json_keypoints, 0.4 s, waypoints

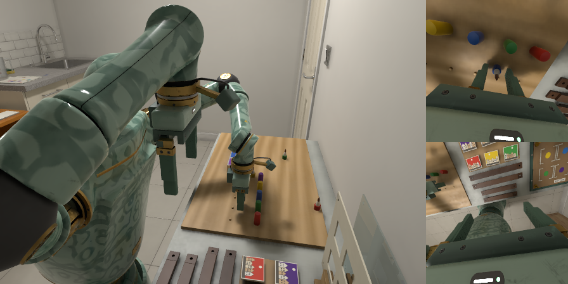R 378 -164 341, 0 0 -100, 0 -100 0, 110. L 460 154 35, 1 0 -100, 0 -100 0, 38. Base. Camera 512 -562 590, -18 88 -43, 98 19 -1
{"right": {"points": [378.1, -164.5, 461.3, 377.9, -99.5, 341.3, 377.9, -229.5, 341.2]}, "left": {"points": [458.5, 154.1, 155.0, 459.9, 124.7, 35.1, 459.7, 183.0, 35.0]}, "base": [0.0, 0.0, 0.000]}

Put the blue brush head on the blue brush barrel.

{"right": {"points": [377.6, -164.6, 461.2, 377.5, -99.6, 341.2, 377.5, -229.6, 341.2]}, "left": {"points": [458.3, 154.4, 147.9, 459.1, 124.7, 28.1, 458.9, 183.0, 27.8]}}
